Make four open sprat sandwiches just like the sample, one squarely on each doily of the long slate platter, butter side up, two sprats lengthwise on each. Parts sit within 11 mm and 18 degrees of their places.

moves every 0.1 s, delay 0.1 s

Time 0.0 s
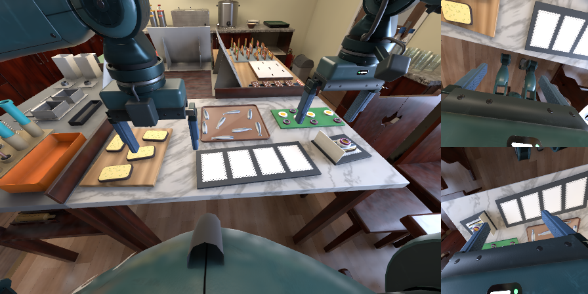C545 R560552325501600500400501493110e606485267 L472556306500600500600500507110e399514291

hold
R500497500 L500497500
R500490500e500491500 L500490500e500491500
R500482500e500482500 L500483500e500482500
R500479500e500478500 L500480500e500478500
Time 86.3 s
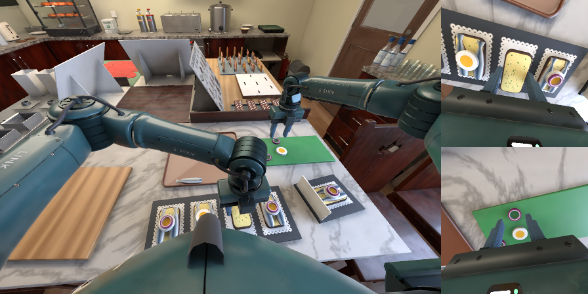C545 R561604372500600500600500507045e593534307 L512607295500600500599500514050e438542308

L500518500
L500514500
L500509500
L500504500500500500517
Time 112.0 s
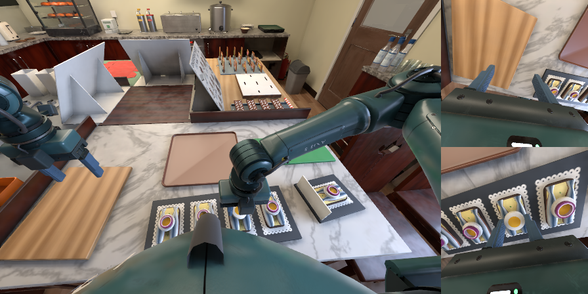C545 R513607295500600500600500507040e583531311 L411582306500600500599500514081e366536246

hold
hold
hold
R500498500
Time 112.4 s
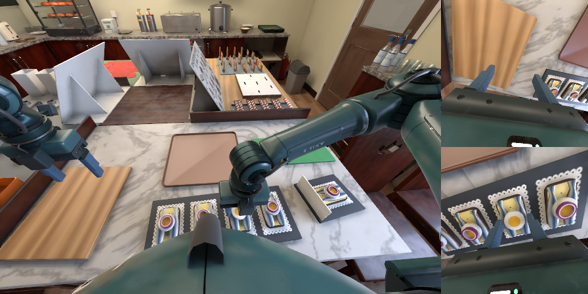C545 R513608295500600500600500507050e583532311 L411582306500600500599500514081e366536246

R500490500
R501483502
R505484509
R510490518500500500495
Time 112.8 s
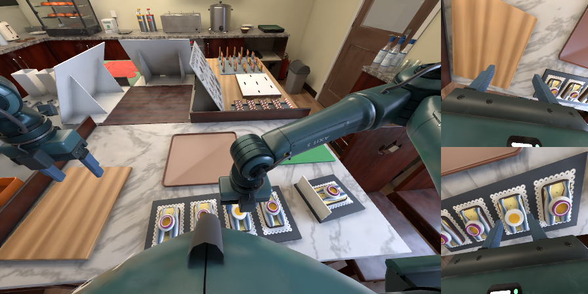C545 R514602297500600500600500507050e585529310 L411582306500600500599500514081e366536246

R519496531e522494489
R526499543
R531500552
R533501555
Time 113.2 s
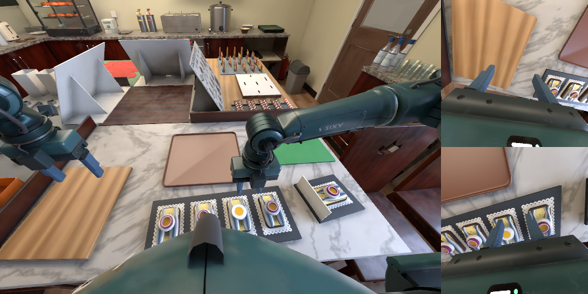C545 R523601311500600500600500507045e593528306 L411583306500600500599500514081e366536246

R534503555
R533504555501500499500
R531506552
R527507546
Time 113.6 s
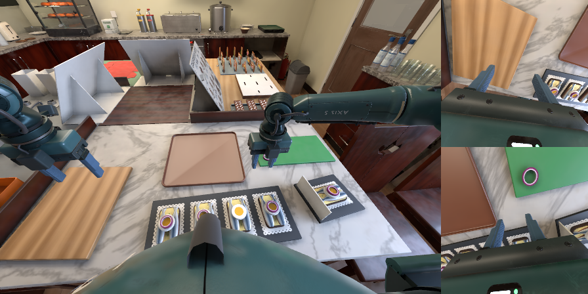C545 R537603334500600499600500507045e601530301 L411583306500600500599500514081e366536246

R521505535
R515503525
R507501515
R503500508
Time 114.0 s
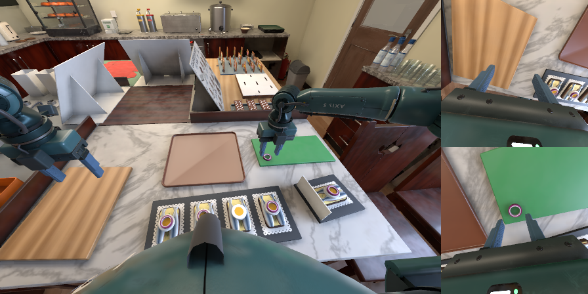C545 R546604348500600500600500507045e601533301 L411583306500600500599500514081e366536246

hold
R501500501
hold
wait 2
R500509501e497499502
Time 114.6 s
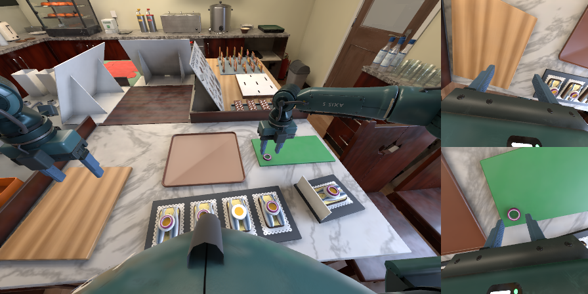C545 R547604349500600500600500507045e601533302 L411583306500600500599500514081e366536246

R500517501e496504503
R500518501
R499514500
R499508500
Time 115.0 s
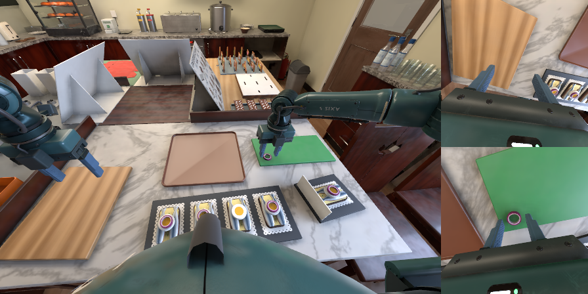C545 R547609350500600500600500507045e600534302 L411582306500600500599500514081e366536246

R500504500500500500481
hold
hold
hold
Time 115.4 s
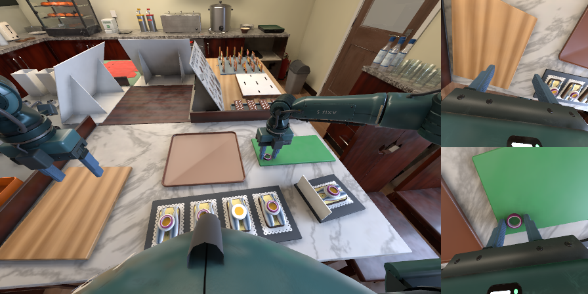C545 R546612350500600500600500507030e600535303 L411582306500600500599500514081e366536246

R500499500
R500491500
R499481499500500500497
R495473492 L500500500
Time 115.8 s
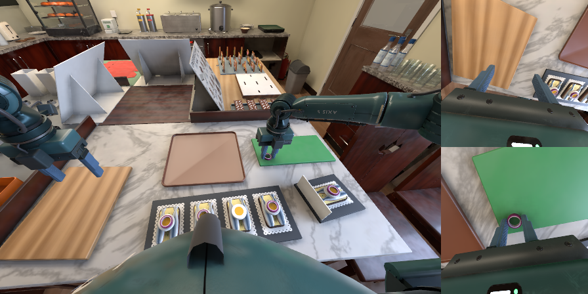C545 R547610350500600500600500507029e600534302 L411582306500600500599500514081e366536246

R489472482
R481477469
R475485457
R470492449e497491501
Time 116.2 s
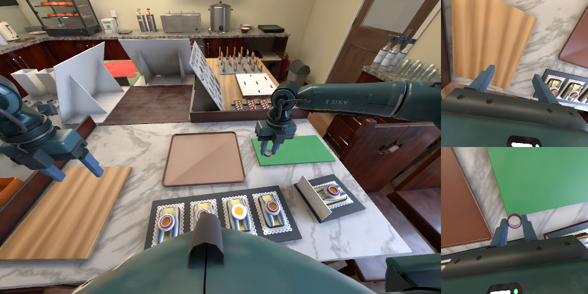C545 R542600342500600500600500507029e602529301 L411582306500600500599500514081e366536246

R467497445e492493505
R465500442e486494509
R466501444e481495512
R468500447e476495514
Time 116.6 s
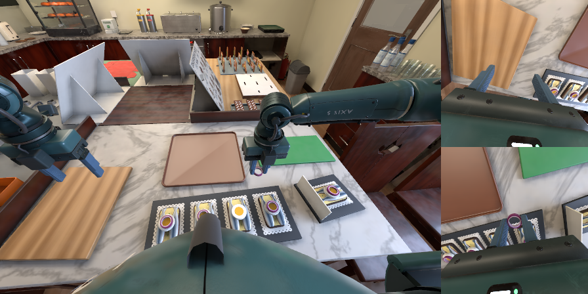C545 R528598319500600501600500507029e598527303 L411582306500600500599500514081e366536246

R472500453499500501500
R478500464
R485500475
R491500485
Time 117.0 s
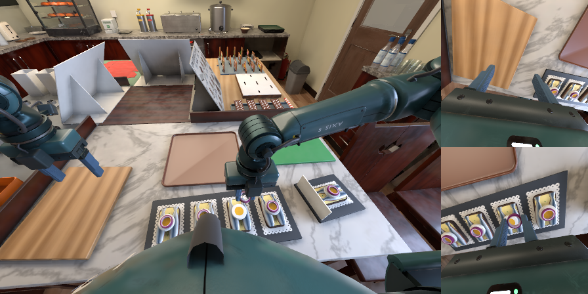C545 R516598300500600500600500507029e588525308 L411582306500600500599500514081e366536246

R495500492
R497500497
hold
hold
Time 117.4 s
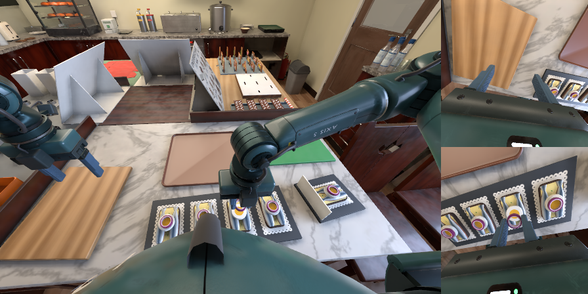C545 R513598296500600500600500507029e584525310 L411582306500600500599500514081e366536246

hold
hold
R500509499
R500517498
R500518499
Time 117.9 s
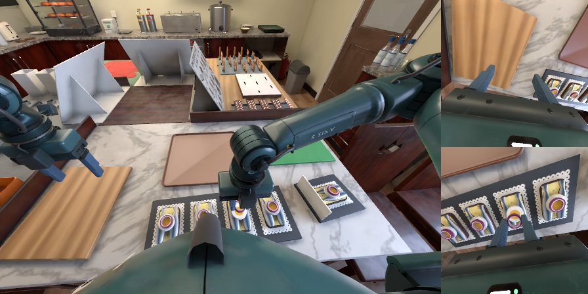C545 R513600295500600500600500507029e584526310 L411582306500600500599500514081e366536246

R500514500
R500509500
R500505500500500500511
hold
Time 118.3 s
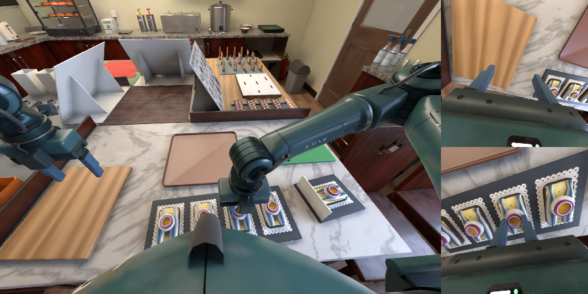C545 R513606295500600500600500507029e583530311 L411582306500600500599500514081e366536246

hold
hold
R500498500
R500490500
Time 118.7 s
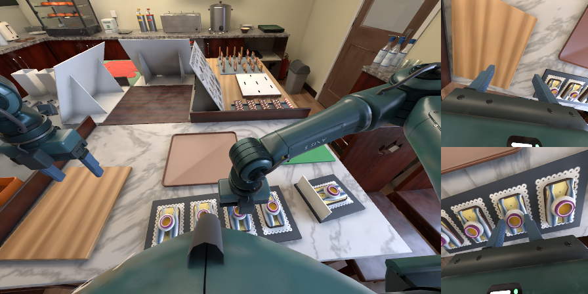C545 R513606295500600500600500507040e583530311 L411582306500600500599500514081e366536246

R501481500
R508473503e512480492
R517469507500500500540e523480487 Le501497499
R530467512e537483478
